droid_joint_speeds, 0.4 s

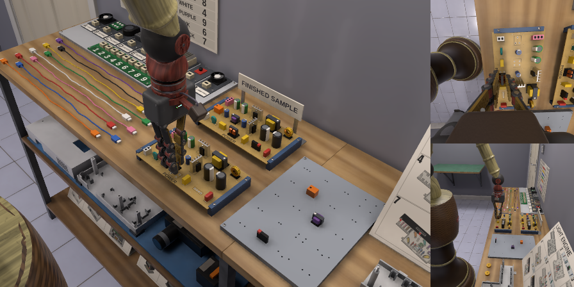R joints 1 16 42 98 0 23 -85, 510 -3 54, 0 0 -100, 99 -11 0, 15. Torso joints 261. Camera 45 -475 668, 60 46 -65, 62 -78 1

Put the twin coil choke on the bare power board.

[0.00, 0.04, 0.02, -0.02, 0.00, -0.03, 0.00, 1.00, 0.000]
